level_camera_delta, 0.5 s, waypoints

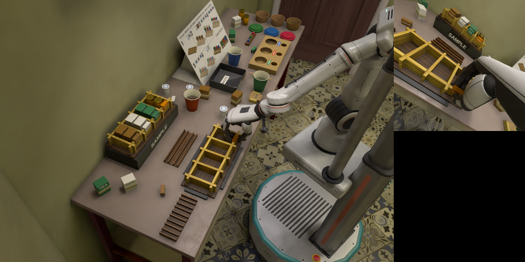R 184 1122 963, -2 100 1, -92 -2 39, 22, tips 21 45 176, 33 88 178, 9 88 177, -14 60 83, -31 57 76. Base. Camera 1188, 1 75 67, 100 -1 0

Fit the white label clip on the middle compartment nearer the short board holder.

R465464539500495500504t500498501i500502501m500502501r500496509l501498508 B500500500
